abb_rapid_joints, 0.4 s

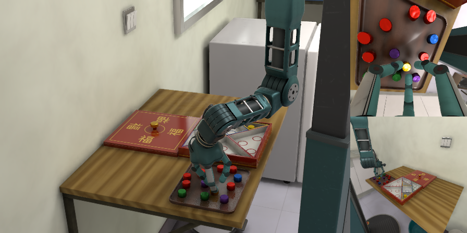R joints -83 -9 106 -35 -99 -111, 159 199 42, -10 -21 -97, -99 -5 11, 29, tips 0 -23 153, 20 12 152, -20 12 153. Torso joints 804. Base. Camera -495 1176 820, 57 -70 -43, -79 -61 -4
MoveAbsJ [-82.5,-8.7,106.0,-35.5,-99.2,-110.5], vmax, fine, tool0;
g_MoveTo 29.4;
Set_thumb [0.0,-22.8,152.9];
Set_index [20.0,11.6,152.0];
Set_middle [-20.0,11.5,152.8];
Set_torso [803.9];
Set_base [0.0,0.0,0.0];

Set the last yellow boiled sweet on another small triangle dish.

MoveAbsJ [-82.2,-8.5,103.1,-35.1,-96.7,-108.9], vmax, fine, tool0;
g_MoveTo 32.0;
Set_thumb [0.0,-24.8,152.9];
Set_index [21.5,12.6,153.0];
Set_middle [-21.5,12.5,152.9];
Set_base [0.1,0.0,0.0];
